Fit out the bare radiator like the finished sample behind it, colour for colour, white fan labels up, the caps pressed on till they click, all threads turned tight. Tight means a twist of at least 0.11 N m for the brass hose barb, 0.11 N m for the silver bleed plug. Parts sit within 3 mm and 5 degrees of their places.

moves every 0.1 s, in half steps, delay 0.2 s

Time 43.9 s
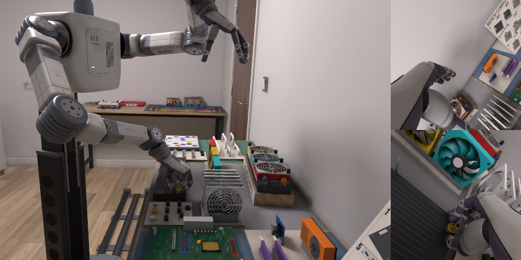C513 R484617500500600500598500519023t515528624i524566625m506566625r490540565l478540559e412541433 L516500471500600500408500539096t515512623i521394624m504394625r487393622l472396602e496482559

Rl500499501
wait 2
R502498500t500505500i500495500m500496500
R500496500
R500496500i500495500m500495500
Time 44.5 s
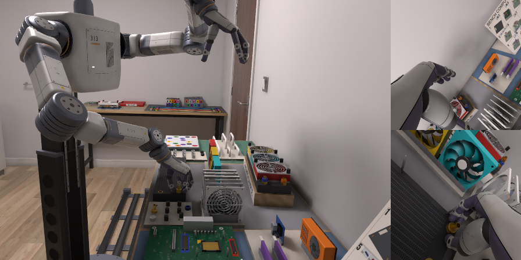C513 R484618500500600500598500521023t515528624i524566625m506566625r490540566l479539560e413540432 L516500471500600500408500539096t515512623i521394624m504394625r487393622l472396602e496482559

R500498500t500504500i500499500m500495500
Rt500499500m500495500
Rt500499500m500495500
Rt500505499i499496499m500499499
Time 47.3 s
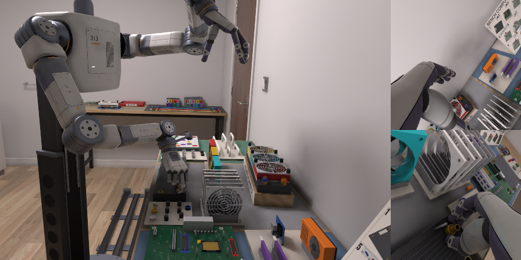C513 R484617500500600500565500424021t513528624i524565625m506562625r491541556l478542551e413558457 L516500471500600500408500539096t515512623i521394624m504394625r487393622l472396602e496482559

R498500500500402500500t501500500i500501500r499499507l500499503e490450410
R500498500500408500500t501500500l501498505
R500498498502442500500m501501500r500500504
R500500498502478500500i499500500r500500502
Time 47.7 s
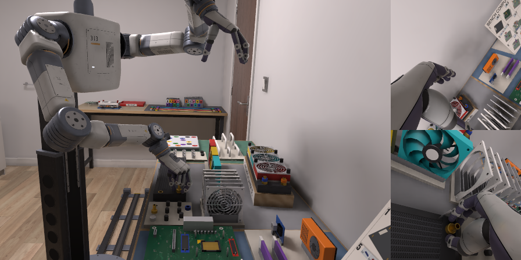C513 R484617500500600499599500484022t514528624i524566625m506565625r490540563l478540556e411548439 L516500471500600500408500539096t515512623i521394624m504394625r487393622l472396602e496482559

Rr500500502l500500502
R500500502
hold
hold
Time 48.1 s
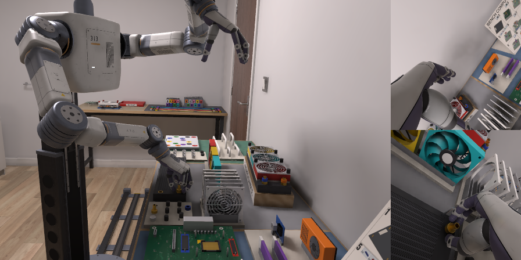C513 R484617500500600500600500494023t515528624i523566625m507566625r490540566l479539559e411546437 L516500471500600500408500539096t515512623i521394624m504394625r487393622l472396602e496482559

Rt500505500i500495500m500495500
hold
Ri500495500m500495500
Rt500499500i500500499m500495500
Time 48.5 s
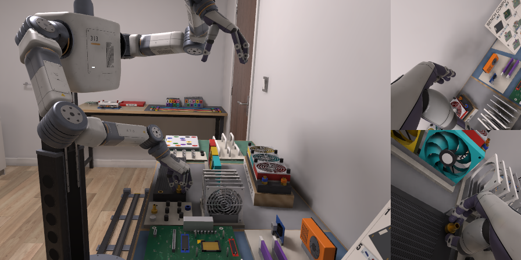C513 R484617500500600500600500494016t515531624i524563626m507562625r490540566l479539560e411546437 L516500471500600500408500539096t515512623i521394624m504394625r487393622l472396602e496482559

Rm500495500
Rt501502500i500498500m500499500
Rt501510497i499494499m499496497r500500499l500500499
Rt502516495i499491498m499493496r500500497l501500497
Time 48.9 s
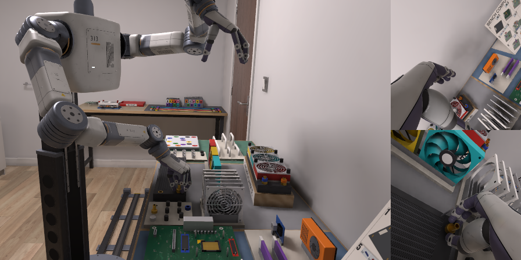C513 R484617500500600500600500494015t515530625i524563625m507559626r490540566l479539560e411546437 L516500471500600500408500539096t515512623i521394624m504394625r487393622l472396602e496482559

R500500500500522500500
R500500500500560500500r500500497l501501497e502534546
R500500502500590500500m500495498r500500497
R502500502500600500500t502516495i498491497m500494497r500500497l500500498
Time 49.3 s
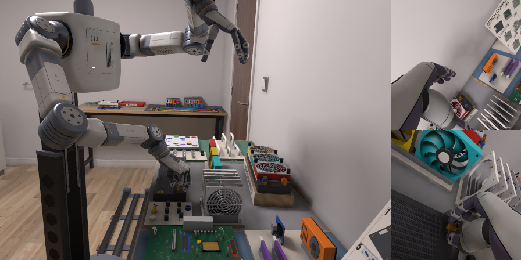C513 R484617500500600500597500475011t514533624i524561625m506557625r490540563l479540556e410550441 L516500471500600500408500539096t515512623i521394624m504394625r487393622l472396602e496482559

R502500502500602500500t503518494i498490497r500500497l500500498e518542595
R502500500500602500500t504520493i498489496m500493496r500500497l500500498
R502500500500600500500r500501497l500501498
R504500500498602500500l500501498e530510601
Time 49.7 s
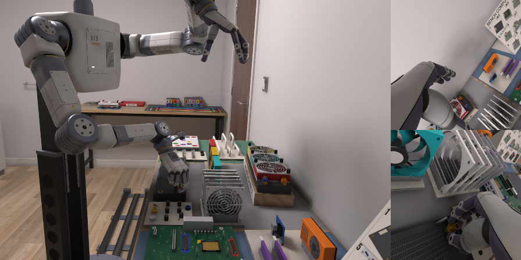C513 R484617500500600501555501416010t513533624i524560625m506557624r490540559l479540554e413559461 L516500471500600500408500539096t515512623i521394624m504394625r487393622l472396602e496482559

R502500500498580500500t506520493m499492497l500501498
R502500500498540500500r500501499
hold
hold
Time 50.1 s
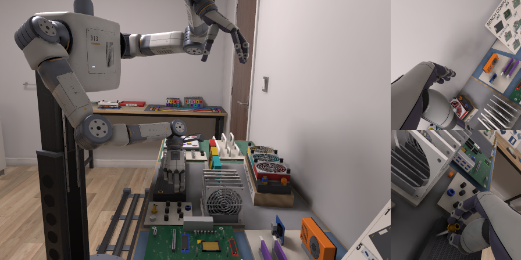C513 R484617501500600500504500400010t512533624i524560625m506557625r490541557l478541551e417560476 L516500471500600500408500539096t515512623i521394624m504394625r487393622l472396602e496482559

Rt507520493m500493497r499501499
R502500498500498500500t503511497i499495498m500497498r500501500
R502500498500494500500t499500500i500499500m500501500r500499500
R502500498500472500500t500498500i500502500m500502500r500499500
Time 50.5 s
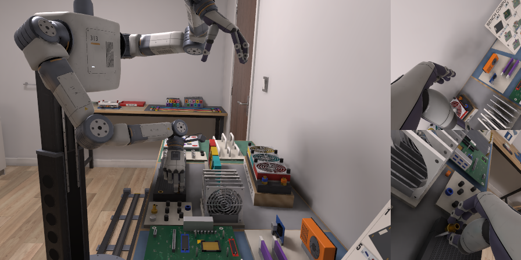C513 R484617501500600500504500400010t513533624i524560625m506557625r490542556l478541551e418560476 L516500471500600500408500539096t515512623i521394624m504394625r487393622l472396602e496482559

R502500498500438500500t500496500i500504500m500504500
R502500498500414500500t500496500i500504500m500504500e478490413
R500500498500406500500i500502500
R500500498500404500500t501499500i500501500m500504500r500500502l500499501
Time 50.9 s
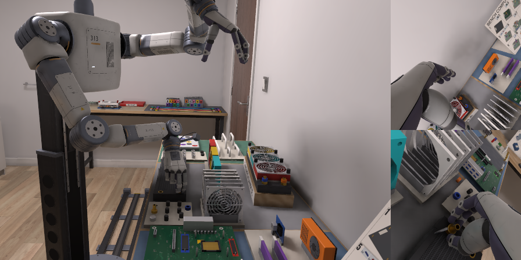C513 R485617501500600500543500409019t512529624i525564625m506561625r490541557l478541551e415560465 L516500471500600500408500539096t515512623i521394624m504394625r487393622l472396602e496482559

R498500500502404500500t502500500r500499506l500499503e482462405
R498500500502406500500t502500500i499501500l500499503
R500500500500404500500t502500500r500500503l501499506
R500500500500426500500r500500502l501499504e497456438
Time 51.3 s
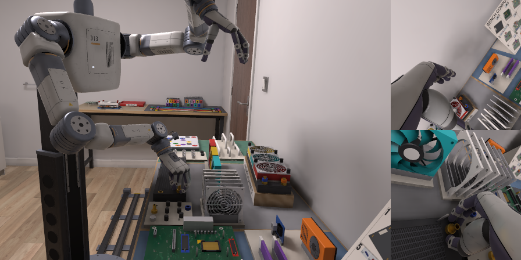C513 R484617500500600500591500459022t514528624i524565625m506565625r490540562l478540554e411552446 L516500471500600500408500539096t515512623i521394624m504394625r487393622l472396602e496482559

R500500498502462500500r500500502l500499504
R500500500r500500502l500500502
Rr500500502
Rr500500502
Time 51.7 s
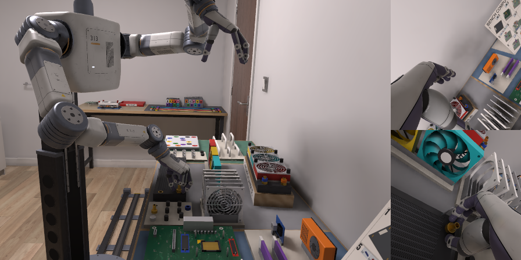C513 R484617500500600500600500492022t515528624i524565625m506565625r490540564l478539559e411547438 L516500471500600500408500539096t515512623i521394624m504394625r487393622l472396602e496482559

hold
R502500500t500504500i500496500m500496500
hold
R502500502t500504500i500496500m500496500
R502500502t500503500i500501500m500496500
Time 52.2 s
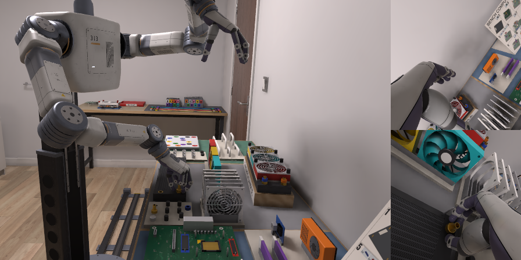C513 R484617500500600500600500492018t515530624i524563625m506563625r490540566l479539559e411547438 L516500471500600500408500539096t515512623i521394624m504394625r487393622l472396602e496482559

Rt500499500i500501500m500496500
Rm500499500
Rt501508498i500496499m500498499r500500499
Rt502515496i499492498m500495497r500500497l500500497
R500500500500506500500t501510498i499495499m500497499l501500497
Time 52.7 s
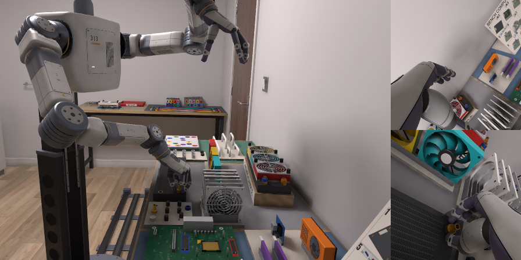C513 R485617500500600500600500491016t514530624i524563625m506559625r490540566l479539559e411547438 L516500471500600500408500539096t515512623i521394624m504394625r487393622l472396602e496482559

R500500500500540500500t501510497m500496498r500500497
R502500502500576500500t502512497i499495499m500495498r500500497l501501498e503544564
R502502502500596500500t502514496i499494498r500500497l500500498
R502500502500600500500t503516495i499493498m500494497r500500497l500500498e516544593
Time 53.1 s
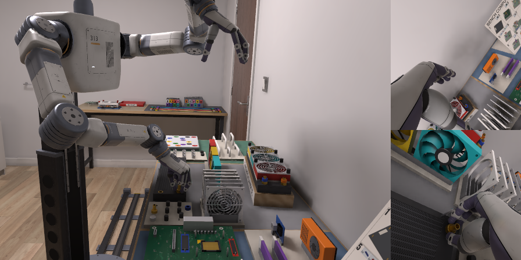C513 R484617501500600501596500473012t514532624i523561625m506559625r490540562l479539556e411552444 L516500471500600500408500539096t515512623i521394624m504394625r487393622l472396602e496482559

R502500500498600500500t504519494m499493497r500500497l500500498
R502502500498598500500t504520493i499492497m499492496l500501498
R502502500500598500500r500501498l500501498e528516599
R502502500500592500500e536500583
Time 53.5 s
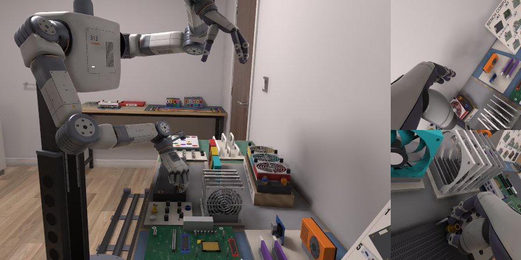C513 R484617501500600501554500416011t513533624i524560625m506559624r491540559l479540553e414560465 L516500471500600500408500539096t515512623i521394624m504394625r487393622l472396602e496482559

R502500500498560502500l500501499
Rr499501499l500501499
hold
hold
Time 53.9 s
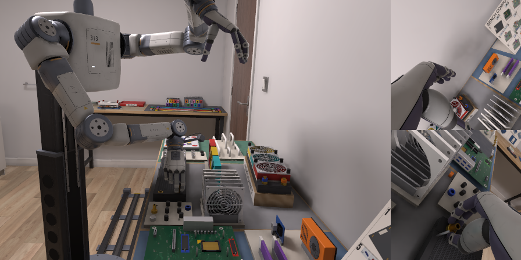C513 R485617501500600500504500400011t513533624i524560625m505559624r491541557l478541552e418560476 L516500471500600500408500539096t515512623i521394624m504394625r487393622l472396602e496482559

R502500498500496498500t504515496i498494498m500494498r500501499
R502500498500486498500t501505498i499498499m500498499r500501500
R502500498500456500500t500499500i500501500m500501500r500499500e490498454
R502500498500424500500t500497500i501503500m500503500
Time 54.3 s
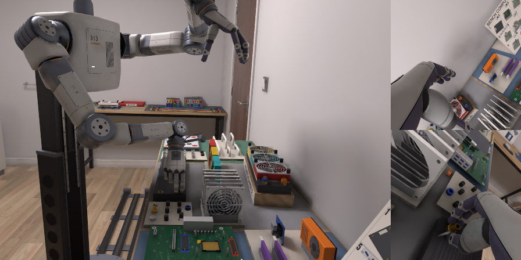C513 R485617501500600500506500400011t513533624i523560625m505559625r490542556l478542551e418560475 L516500471500600500408500539096t515512623i521394624m504394625r487393622l472396602e496482559

R502500498500406500500t500497500i501504500m500504500
R500500498500404500500i500502500e480474405
R498500500500404500500i500501500
R498500500500404500500r500501500e486458407
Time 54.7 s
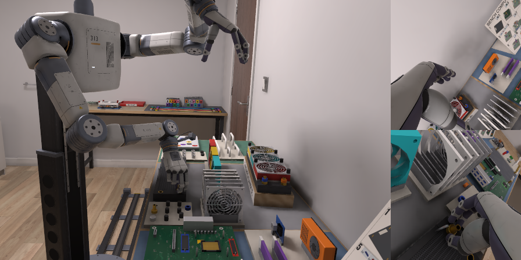C513 R485617501500600500557500418019t514529624i524564625m505562625r490541556l478542551e414557458 L516500471500600500408500539096t515512623i521394624m504394625r487393622l472396602e496482559

R498502500500402500500
R498500500502410500500m500501500r500500502l500499501
R498500500502442500500
Rt501499500i500501500m501502500r500499506l501498505
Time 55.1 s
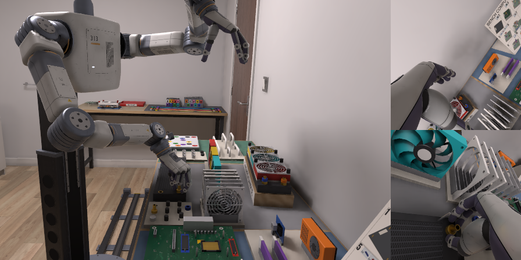C513 R485617501500600499597500474020t514529624i524564625m505563625r490541557l478542551e412548440 L516500471500600500408500539096t515512623i521394624m504394625r487393622l472396602e496482559

Rr500499504l501499505
R500500500l500499503
Rt501504501i499497501m500496501r500500504l500500504
Rm500496501r500500504
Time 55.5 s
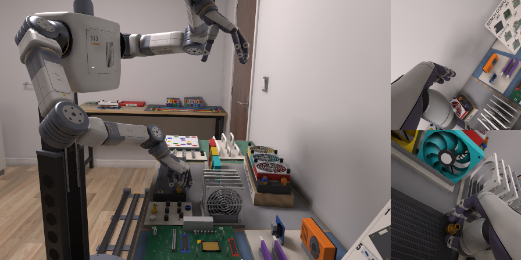C513 R485617501500600500600500491022t514528624i524565625m506565625r490540562l479540556e411546438 L516500471500600500408500539096t515512623i521394624m504394625r487393622l472396602e496482559

Rt501505500i500495500m500496500
Rt500501500i500494500m500495500
Ri500496500m500495500
Rt500502499i500498499m500499499
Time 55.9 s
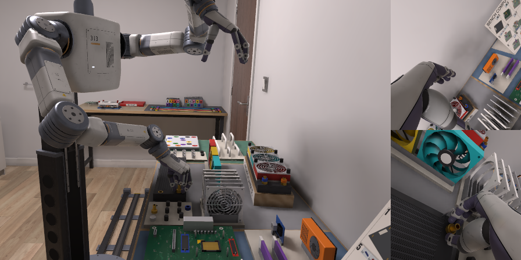C513 R484617501500600500600500491015t515531625i524561626m506561625r490540566l479539559e411546438 L516500471500600500408500539096t515512623i521394624m504394625r487393622l472396602e496482559

Rt501511497i499495498m500498498r500500499l500500499
Rt502519494i498492497m500494497r500500497l500500497
R500500500500506500500t502524492i498489496m499491496l501500497e506498502
R500500500500540500500i498488496m499491496r500500497e505518528
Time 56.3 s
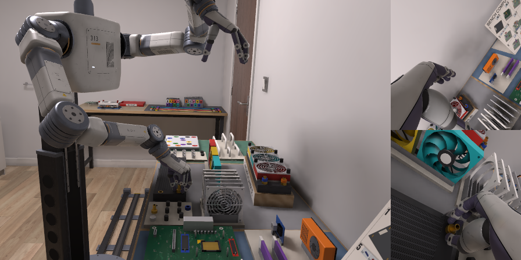C513 R484617500500600500600500491012t515532624i524560626m506559625r490540565l478540558e411546438 L516500471500600500408500539096t515512623i521394624m504394625r487393622l472396602e496482559

R502500500500576500500r500500497l501501498
R502500502500594500500t503521492l500500498
R502500500500598500500r500500497l500500498e516546591
R502500500500598500500t505522492l500500498
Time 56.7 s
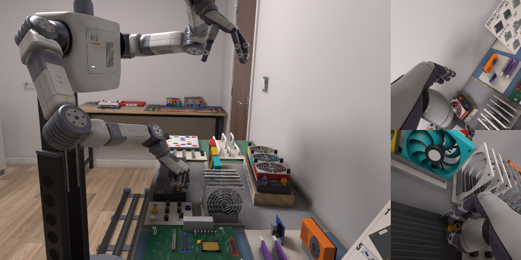C513 R484617501500600501590500456011t514533624i524559626m506558625r490540561l479540555e412554449 L516500471500600500408500539096t515512623i521394624m504394625r487393622l472396602e496482559

R502500500498600500500r500501497l500501498
R502500500498600502500e528516599
R502500500500592502500l500501498
R502500500500558500500r499501499
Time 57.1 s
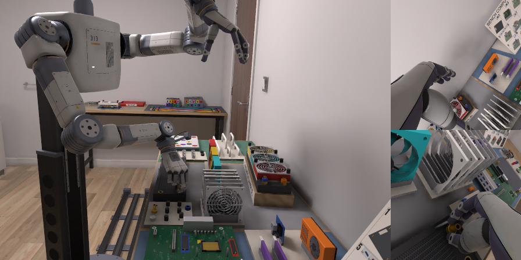C513 R484617501500600500537500407011t513533624i524559626m506558625r490540558l479541553e416560469 L516500471500600500408500539096t515512623i521394624m504394625r487393622l472396602e496482559

hold
hold
Rt506522492r500501499l500501499
Rt504517495i498491497m500494497
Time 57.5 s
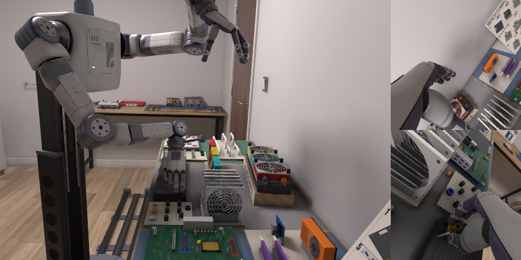C513 R485617501500600500503500400011t513533624i524559626m506559625r490541557l478541551e418560476 L516500471500600500408500539096t515512623i521394624m504394625r487393622l472396602e496482559

R502500500500496500500t501506498i499497499m500498499l500499500
R502500498500486500500t500499500i500501500m500501500r500499501l500499501
R502500498500454500500t500497500i500503500m500503500
R502498498500420500500t500496500i500505500m500505500e481490421
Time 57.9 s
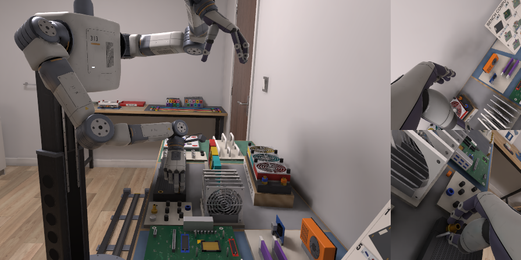C513 R485617501500600500506500400012t513532624i524560626m506559625r490542556l478541551e418560475 L516500471500600500408500539096t515512623i521394624m504394625r487393622l472396602e496482559

R500498500500402500500t501496500i500506500m500506500r500499504l501500501
R498500500500400500500i500504500l501498505e480472399
R498502500500400500500t501500500i500501500r500500507
R498502500500400500500l500499502
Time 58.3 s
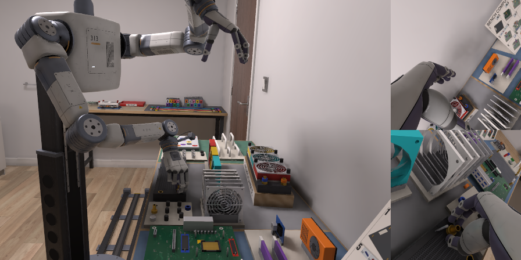C513 R485617501500600500560500420023t514527624i524566626m506565625r490540559l478541552e414557457 L516500471500600500408500539096t515512623i521394624m504394625r487393622l472396602e496482559

R498502500502400500500t501501500l500500502e488446410
R498500498502406500500r500500502
R500500498502440500500
R500500500502478500500l501500502
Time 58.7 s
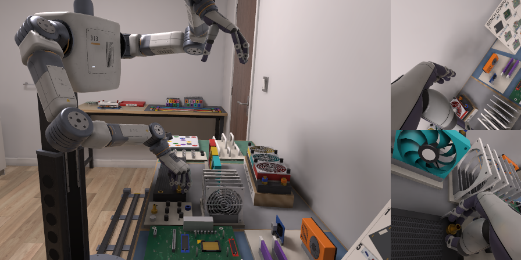C513 R485617501500600500598500481023t515528624i524566626m506566625r490540565l478539557e412546438 L516500471500600500408500539096t515512623i521394624m504394625r487393622l472396602e496482559

hold
hold
Rt500505500i500494500m501496501l500500501
hold
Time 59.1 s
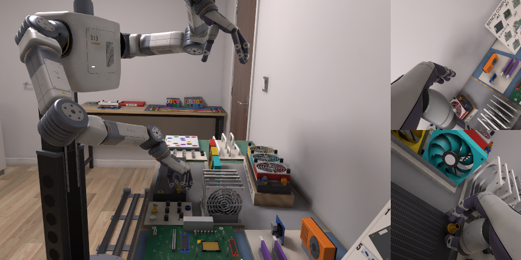C513 R484617500500600500600500499023t515528624i524566626m506566625r490540566l479539559e412544436 L516500471500600500408500539096t515512623i521394624m504394625r487393622l472396602e496482559

Rt500505500i500493500m500495500
Rt500500499i500493500m500494500
Ri499498499m500494499
Rm500494500
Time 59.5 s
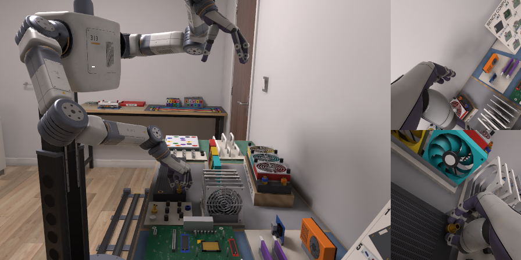C513 R484617500500600500600500498015t515531625i525560626m506561626r490540566l479539560e412545436 L516500471500600500408500539096t515512623i521394624m504394625r487393622l472396602e496482559

Rt501507499i499493498m500498499
Rt501515496i499489497m499496497r500500497l500500498
R498500500500508500500t502518495i498488497m499494496l501500497
R500502502500542500500t501516496i497490497r500500497
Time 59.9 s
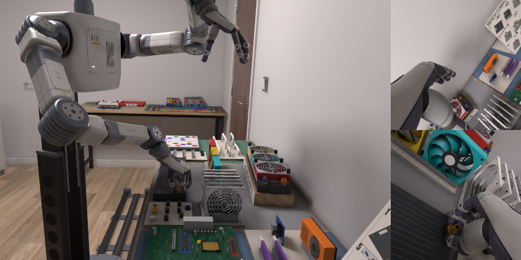C513 R485617500500600500600500498013t515530624i525559626m506558626r490540566l479539560e412545436 L516500471500600500408500539096t515512623i521394624m504394625r487393622l472396602e496482559

R500502502500580502500i497489496r500500497l501501497e505548562
R500502500500600502500t503517495r500500497
R500502500498604500500t505518494i497488496m500493497r500500497l500500498
R500502500498604500500t505521493i497488496m500492497r500500497l500500498e518540599
